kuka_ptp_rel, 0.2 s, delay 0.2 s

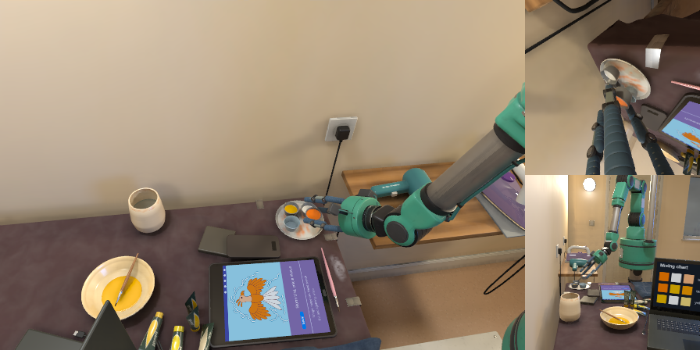R joints -51 1 80 85 22 -40 83, 511 488 84, 66 45 -60, -49 -34 -80, 53. Torso joints 178. Camera -96 777 880, 68 -15 -72, -16 -99 5

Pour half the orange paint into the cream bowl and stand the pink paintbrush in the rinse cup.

PTP_REL {A1 -0.44, A2 -0.33, A3 -0.40, A4 0.14, A5 -0.14, A6 0.57, A7 -0.20}
GRIP(45.9)
